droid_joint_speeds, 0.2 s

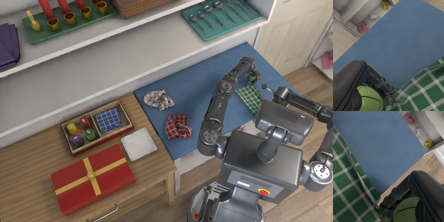R joints 86 19 -100 86 64 -79 93, 531 -54 831, -24 9 -97, 90 -35 -26, 0, tips 15 39 125, 21 51 126, 4 47 126, -13 47 122, -27 49 110. L joints 84 6 -101 24 111 -56 -31, 676 104 831, -14 13 -98, -71 68 19, 0, tips 13 -40 125, 23 -51 126, 4 -51 126, -13 -47 121, -27 -49 109. Torso joints 376. Base. Camera -500 162 2206, 49 22 -84, 36 -93 -4

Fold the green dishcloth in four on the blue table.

[-0.03, -0.01, -0.01, -0.02, -0.02, 0.02, 0.00, 1.00, 0.000, 0.000, 0.000, 0.000, 0.000, 0.000, 0.000, 0.000, 0.000, 0.000, 0.000, 0.000, 0.000, 0.000, 0.000, -0.04, 0.20, 0.02, 0.37, -0.04, 0.28, 0.11, 1.00, 0.000, 0.000, 0.000, 0.000, 0.000, 0.000, 0.000, 0.000, 0.000, 0.000, 0.000, 0.000, 0.000, 0.000, 0.000, 0.000, 0.000, 0.000, 0.00]
